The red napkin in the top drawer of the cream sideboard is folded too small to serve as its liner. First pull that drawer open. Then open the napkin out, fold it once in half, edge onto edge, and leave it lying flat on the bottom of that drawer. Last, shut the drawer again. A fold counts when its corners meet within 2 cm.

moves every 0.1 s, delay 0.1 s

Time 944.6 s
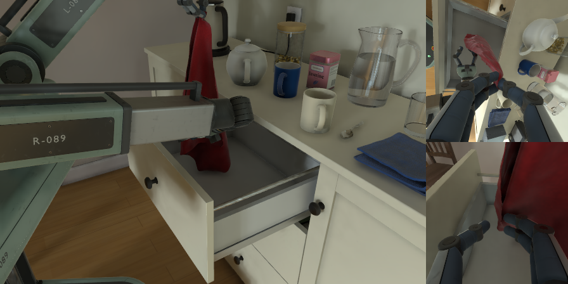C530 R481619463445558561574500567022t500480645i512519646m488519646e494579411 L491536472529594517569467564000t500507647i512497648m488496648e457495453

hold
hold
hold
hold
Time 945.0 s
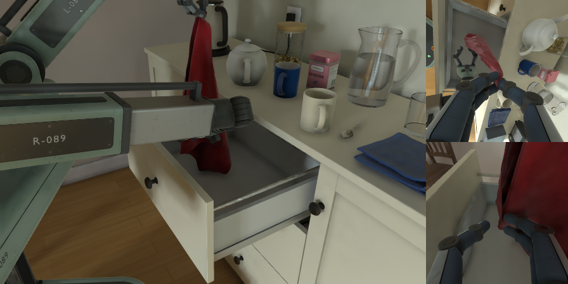C530 R481619463445558561574500567022t500480645i512519646m488519646e494579411 L491536472529594517569467564000t500507647i512497648m488496648e457495453

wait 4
R500500501
R499500503
R497499505
R496499508
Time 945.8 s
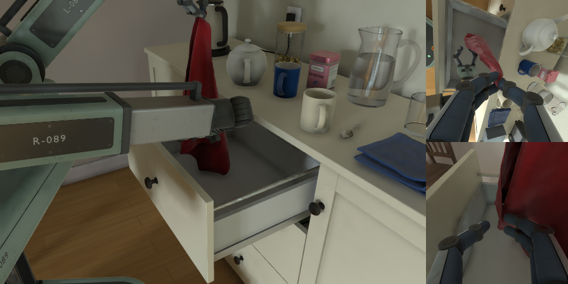C530 R481620463445558561574500567022t500480645i512519646m488519646e494579412 L491536472529594517569467564000t500507647i512497648m488496648e457495453

R496499509
R496499510
R497499508
R497499506
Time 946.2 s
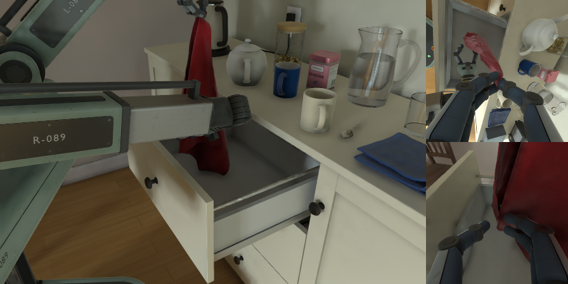C530 R479620466445558561574500567022t500480645i512519646m488519646e493579414 L491536472529594517569467564000t500507647i512497648m488496648e457495453

R498499504
hold
hold
hold
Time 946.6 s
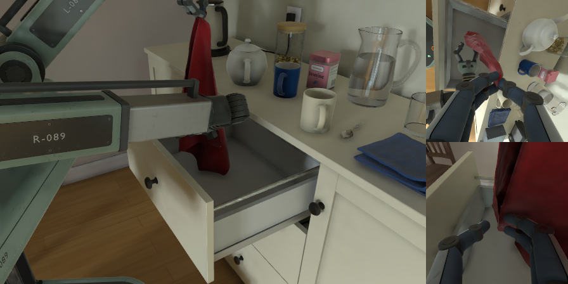C530 R479619468445558561574500567022t500480645i512519646m488519646e493579415 L491536472529594517569467564000t500507647i512497648m488496648e457495453

hold
hold
R500499499500502501500t500504500i500496500m500496500
R500499499501505501500
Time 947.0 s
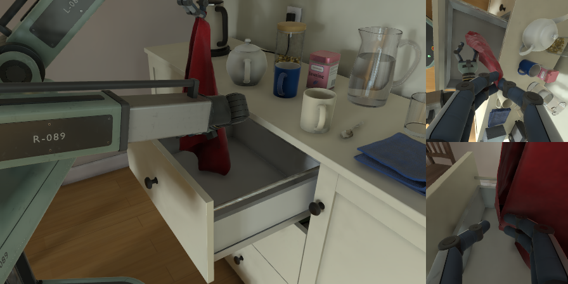C530 R479619468445558561574500567022t500480645i512519646m488519646e493579415 L491536472529594517569467564000t500507647i512497648m488496648e457495453

R499499500502510501500t500504500i500496500
R498500500502515501500
R496500501503519501500t500499500i500501500m500501500
R496500501503521502500t500503499i500498499m500498499
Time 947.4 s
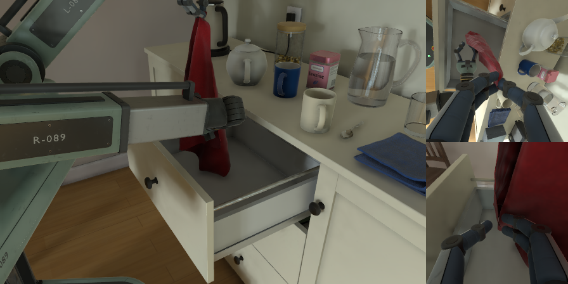C530 R478619468452556567581500559014t500484645i512515646m488515646e488580411 L491536472529594517569467564000t500507647i512497648m488496648e457495453

R495499501503522502500t500499500i500501500m500501500
R496499501503523502500t500503500i500498500m500498500
R496499501503522501500t500504499i500497500m500497500
R497500500503521501500i500497499
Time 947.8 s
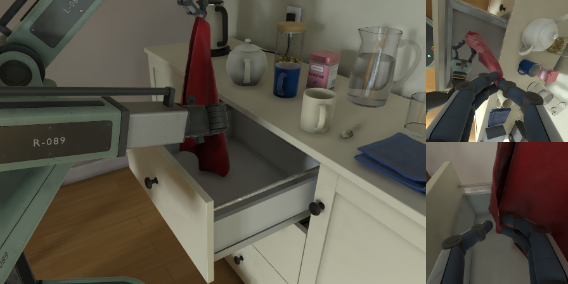C530 R477619469471552580594500535011t500486645i512514646m488514646e477581404 L491536472529594517569467564000t500507647i512497648m488496648e457495453

R497499500503517501500t500499501i500500501m500501501
R498499500502513501500t500497501m500502501
Ri500502501
hold
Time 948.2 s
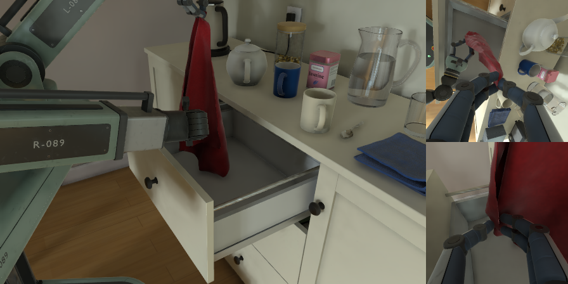C530 R477619469483550585598500520011t500486645i512514647m488514647e469582401 L491536472529594517569467564000t500507647i512497648m488496648e457495453

hold
hold
hold
hold
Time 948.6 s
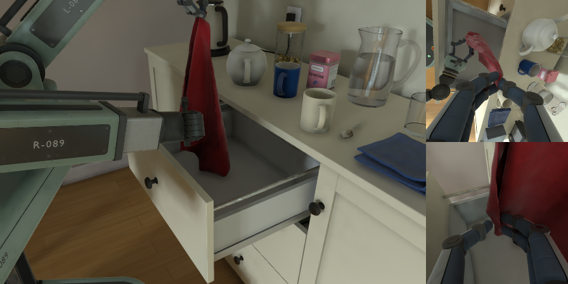C530 R477619469484550585598500518013t500485645i512514647m488514647e469582401 L491536472529594517569467564000t500507647i512497648m488496648e457495453

Rt500501500i500499500m500499500
R499499501t500504500i500495500m500495500
R499499502
Rt500504500i500495500m500495500
Rt500504500i500495500m500495500
Rt500504500i500495500m500495500
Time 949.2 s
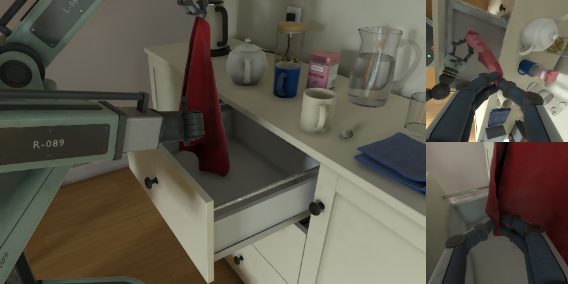C530 R477619470484550585598500518003t500489645i512509647m488509647e468582402 L491536472529594517569467564000t500507647i512497648m488496648e457495453

Rt500504500i500495500m500495500
Rt500504500i500494500m500494500
Rt500504500i500494500m500494500
Rt500505500
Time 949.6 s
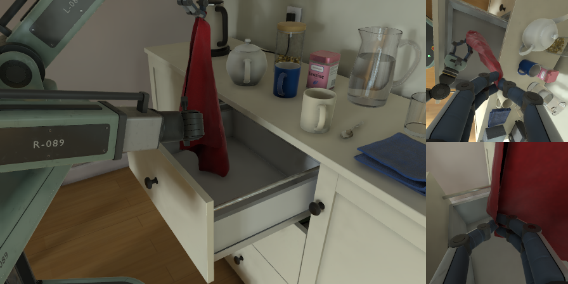C530 R477619470484550585598500518000t500492646i512505648m488504648e468582402 L491536472529594517569467564000t500507647i512497648m488496648e457495453

Rt500506499 L500499500500499500500
R501499498t500505498i500494498m500495498 L500499500499497499500
R503499495499499499500t500509496i500491496m500492496 L499500501498494499500
R505499493 L499500501498492498500
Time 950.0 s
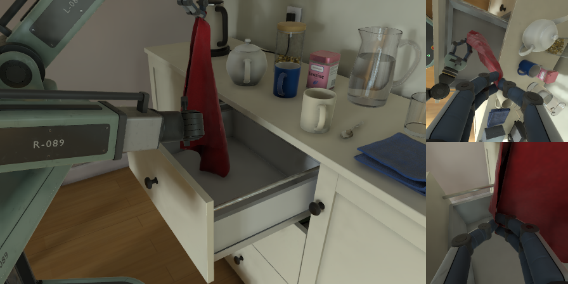C530 R477619469484550585598500518000t500493647i512504648m488503648e469582402 L491536472530594517567467566000t500507647i512497648m488496648e456495453

R507499490498498498500 L499500503497488498500
R509499487497498498500 L498500504495484497500
R511498484496498498500 L498501505494481497500
R512497483496497498500 L497501505493478496500
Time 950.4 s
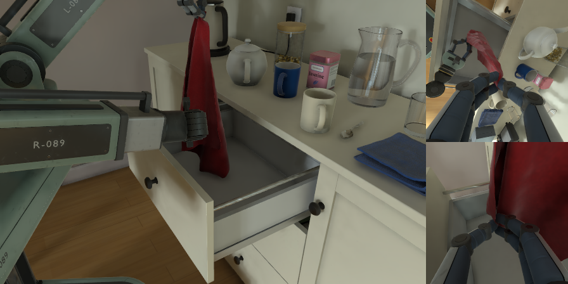C530 R479619466483553583598499520000t500493646i512504648m488502647e471580399 L491536473530594517555469577000t500507647i512497648m488496648e456495454

R513497482496497497500 L497501505493477496500
R513497481496497497500 L497501506493476496500
R513498481496497497500 L498501506493476496500
R513497481496497497500 L497501507493476495500
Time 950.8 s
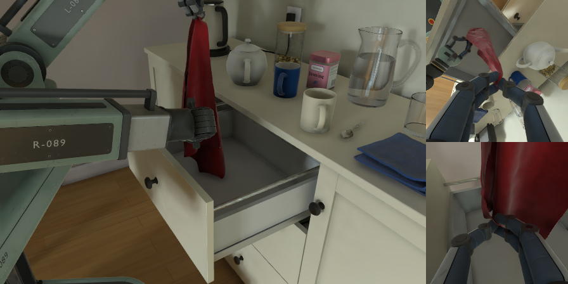C530 R483619460482557580597496524000t500493646i512504648m488502647e474578396 L490537475529594517532473591000t500507647i512496648m488496648e455496456

R514496481496497497500 L497501507492476495500
R515494481495497496500 L497502508492477495500
R517493480495497496500 L497503508491477496500
R518491480495497496500 L496503509491477496500
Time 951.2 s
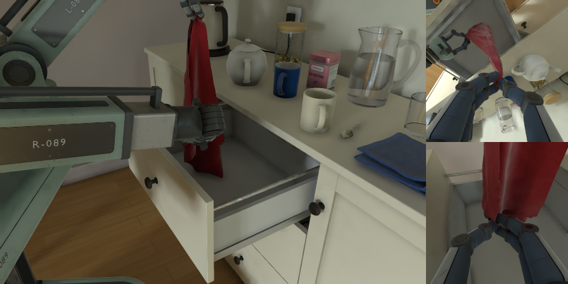C530 R488618454482562577596494527000t500493646i512504648m488502647e478575393 L489538478530594517506481598000t500507647i512496648m488496648e454497458

R519490481495498496500 L496504510490477496500
R519488481495498495500 L496504510490477495500
R519488481495498494500 L496504511490477495500
R520487481496498494500 L496504511490477495500
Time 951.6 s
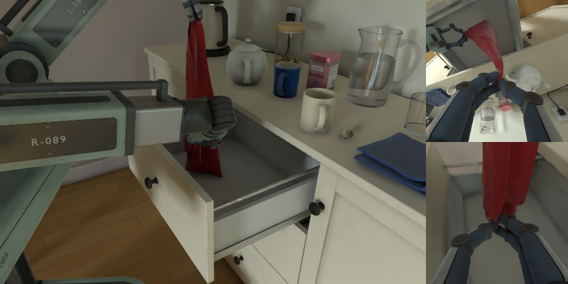C530 R494614448484567573595491530000t500493646i512504648m488502647e483570390 L488539481531594514480492598000t500507647i512496648m488496648e453498462

R520487481496499495500 L495505511490477495500
R521486481496499495500 L496505511490477495500
R520485481495499495500 L496505511490477496500
R520484482494498494500 L496505511490477497500
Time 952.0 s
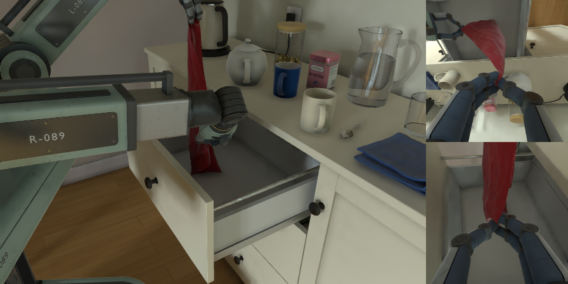C530 R500610441487571569594487532000t500493646i512504648m488502647e486565387 L486541485533594511456505590000t500507647i512496648m488496647e451499466

R520481483494498494500 L496505511491476497500
R519478484494498494500 L496506510491476498500
R519475484494499494500 L496506510491476499500
R518473485493499494500 L497506510491477500500
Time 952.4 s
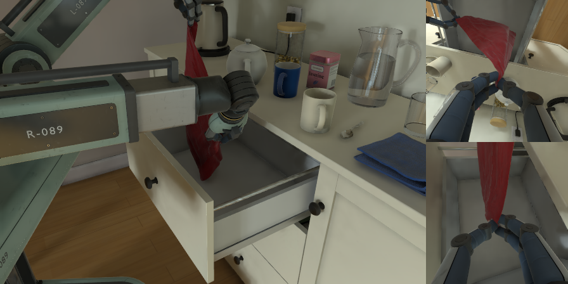C530 R506604436490576564592483535000t500493646i512504648m488502647e490557386 L485543488532594510434515574000t500507647i512496648m488496647e450501469

R519472486493499494500 L497506510491477500500
R518471486492499494500 L497507510491477500500
R519470487492499494500 L497507510491476500500
R518470487492499494500 L497507510491476501500
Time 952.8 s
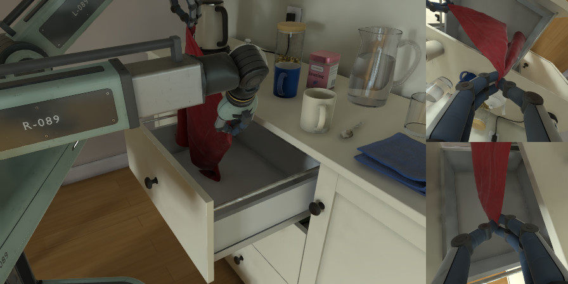C530 R512596431495582557590480537000t500493646i512504648m488502647e493547385 L484546492530595508418521553000t500507647i512496648m488496647e450502473

R518469487493499494500 L497506510492476501500
R517469488493499494500 L497506509492476500500
R515468490493499495500 L497506509492476500500
R514467492494499495500 L498506508492476499500
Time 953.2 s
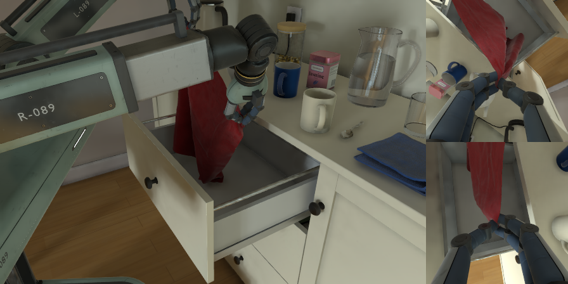C530 R518586427499586551589477540000t500493646i512504648m488502647e496537386 L483548495527596507407525527000t500507647i512496648m488497647e451503476

R512465493494499496500 L498505508492476499500
R511464495494499496500 L498505507493476499500
R510463497494499496500 L498504507493476499500
R509463498495500496500 L499504507493476499500
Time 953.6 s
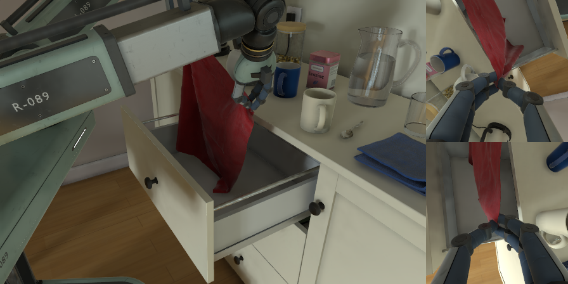C530 R522575426503589545587476543000t500493646i512504648m488502647e498527388 L482550497527596506404527500000t500507647i512496648m488497647e451505479

R509462498495500496500 L499504507493476499500
R509462498495500497500 L499504506493476499500
R508464498495499497500 L498504506494477498500
R508466498495499497500 L499504505494478498500
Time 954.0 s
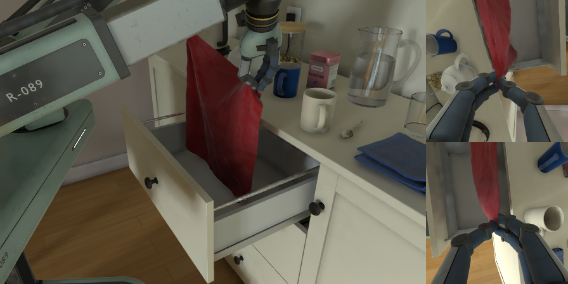C530 R524563425506592540586475544000t500493646i512504648m488502647e500516390 L482552500526596505408527473000t500507647i512496648m488497647e451506481

R507470498496500497500 L499503505495481499500
R506475499497500498500 L499502504496484499500
R504481499498500498500 L500501503497488499500
R503487499498500499500 L500501502498491499500
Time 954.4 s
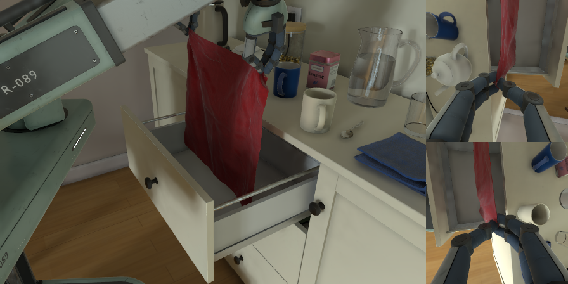C530 R526555425508593536585475546000t500493646i512504648m488502647e501508392 L482553501527596505415526454000t500507647i512496648m488497647e450507482

L500500500499495500500
hold
hold
hold
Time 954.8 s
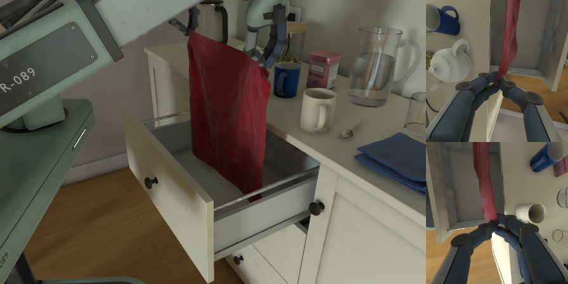C530 R527553425509593535585475546000t500493646i512504648m488502647e501506393 L482553501527596506417526450000t500507647i512496648m488497647e450507482

L500499500
hold
hold
hold
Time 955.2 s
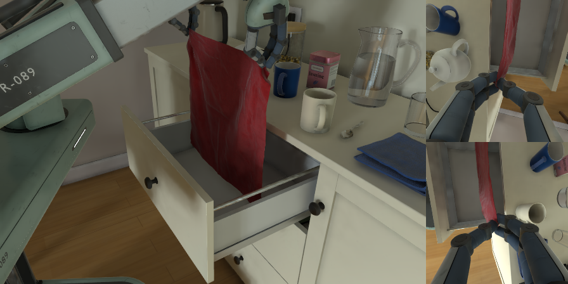C530 R527553425509593535585475546000t500493646i512504648m488502647e501506393 L482553501527596506417526450000t500507647i512496648m488497647e450507482

hold
hold
hold
hold
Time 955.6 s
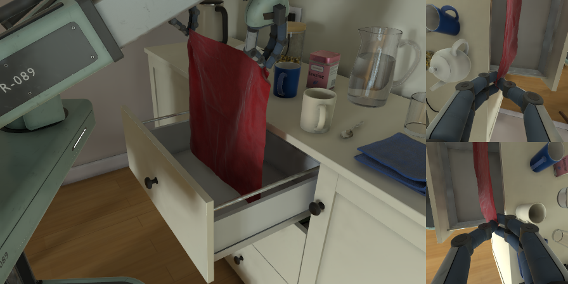C530 R527553425509593535585475546000t500493646i512504648m488502647e501506393 L482553502527596506417526450000t500507647i512496648m488497647e450507482

hold
hold
hold
hold
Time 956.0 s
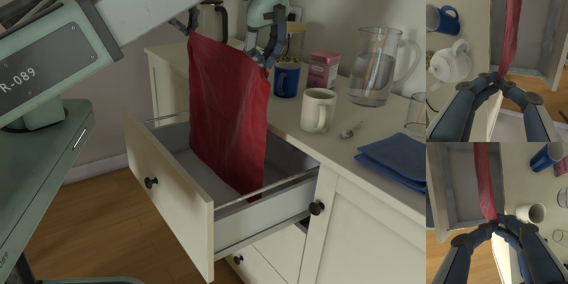C530 R527553425509593535585475546000t500493646i512504648m488502647e501506393 L482553502527596506417526450000t500507647i512496648m488497647e450507482

hold
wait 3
R502500501 L502501500
R505502502499500499500 L505503502499500501500
R510505506498500499500 L510507505499500502500
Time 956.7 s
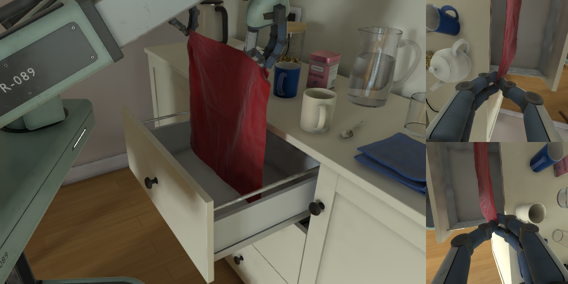C530 R527554425509593535585475546000t500493646i512504648m488502647e501506393 L482554502526596506417526450000t500507647i512496648m488497647e451507483

R514508508497500498500 L515510508498500503500
R518512511496501498500 L519514511498500504500
R519515512496501497500 L520518512497500505500
R515520509495501496500 L516522509497500506500
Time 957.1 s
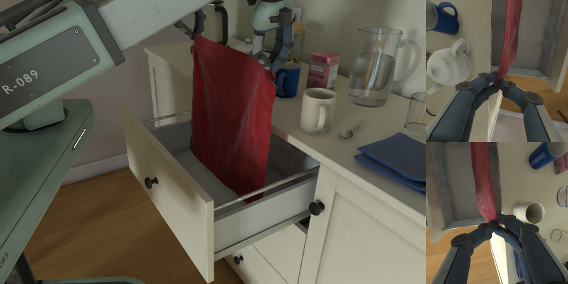C530 R532557428511594531585475547000t500493646i512504648m488502647e505508398 L487558505522597503416521450000t500507647i512496648m488497647e458510487

R507524504494501496500 L508526504496500506500
R495528497493501496500 L496530497496500507500
R484532491493501496500 L485533491495501508500
R475534485495501496500 L476535485495501509500
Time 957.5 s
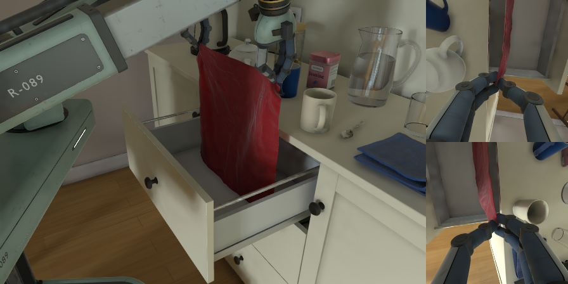C530 R533566428516596524584474547000t500493646i512504648m488502647e503515401 L488567505515599499415512449000t500507646i512496648m488497647e462516489

R469535481496501497500 L470535482495501509500
R465535479 L467534479494500510500
R464534478 L466533479494500510500
R465535478499500501500 L466534479493500511500
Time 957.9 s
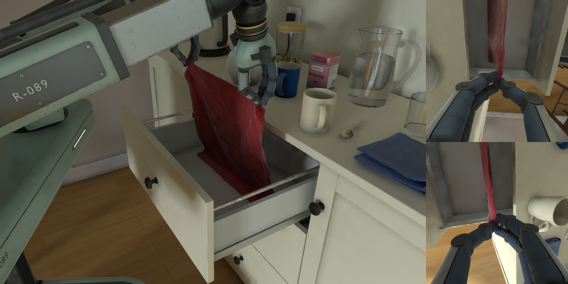C530 R522577422518596521584474548000t500493646i512504648m488502647e491525397 L477579499505600493414500449000t500507646i512496648m488497647e458526487

R466535478 L466535479493501511500
R467537480498499503500 L468537480493501512500
R468538481498499503500 L469538481493501513500i500507496
R470539482497500504500 L471539483492501513500
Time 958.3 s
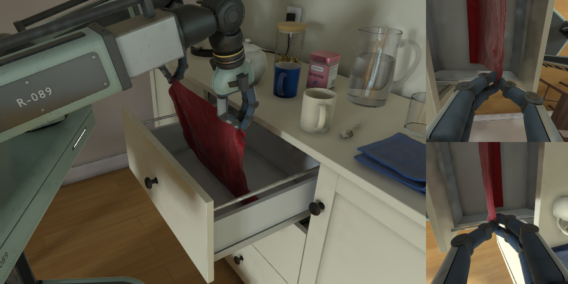C530 R512589416516597519584476548000t500493646i512504648m488502647e481535391 L467591493492599485414486451000t500507646i512496648m488497647e454536484

R472540482497500505500 L473540484491501513500
R476540484497500506500 L476540486490500510500
R481539487497500507500 L481540488488499507500
R487536491496500507500 L486536492488499502500
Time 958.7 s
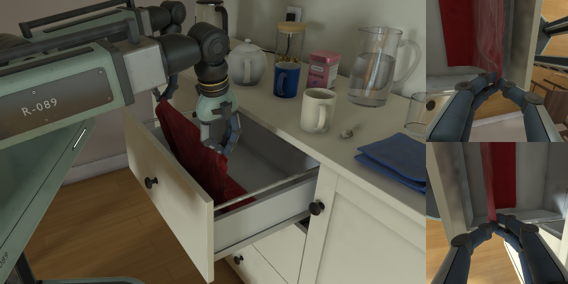C530 R503602411511598516585482549000t500493646i512504648m488502647e476545388 L458604488480595475417470453000t500507646i512496648m488496648e453548485

R492531495496500507500 L491531495487499498500
R496523497496499506500 L495523498490498497500
R498516499 L498516499492498497500
hold
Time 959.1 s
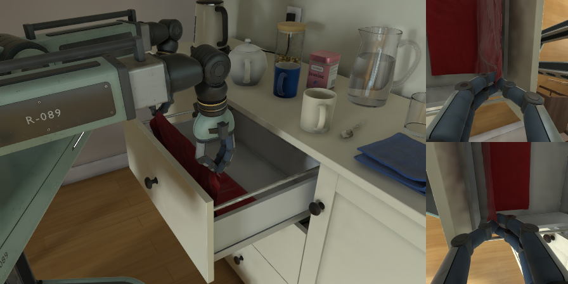C530 R501611409504599512586490550000t500493646i512504648m488502647e477551389 L456612486482591463417466456000t500507646i512496648m488496648e450556490

L500503500498500498500
hold
hold
L500499500500500500500
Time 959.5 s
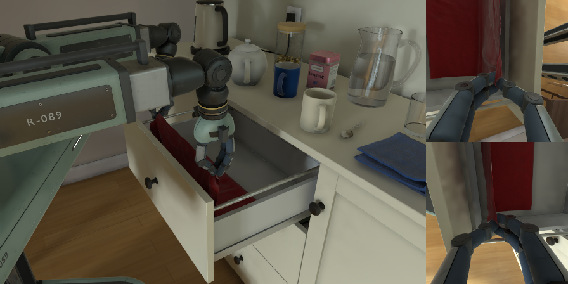C530 R501612410503599512586491550000t500493646i512504648m488502647e478552389 L456613487484591461417466456000t500507646i512496648m488496648e450557491

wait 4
R503501500 L503500500501500500500
R507502502501500499500 L506502501502500500500
R513505504501501498500 L512504503504500499500
R518507507502501496500 L517507505506500498500
